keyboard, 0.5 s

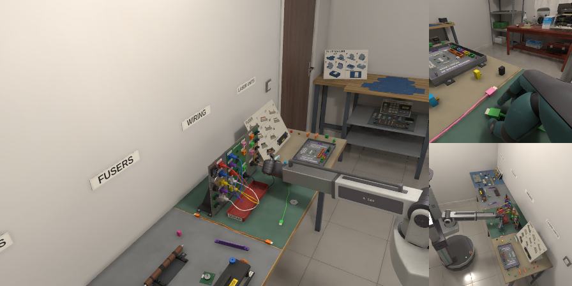R 357 1088 1577, 9 76 64, 99 0 -15, 11, tips 15 26 122, 15 69 123, 6 36 86, -8 32 78, -18 32 70. Base. Camera 1964, -3 47 88, 100 6 0

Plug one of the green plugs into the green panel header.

> d1 f13 w1 x1
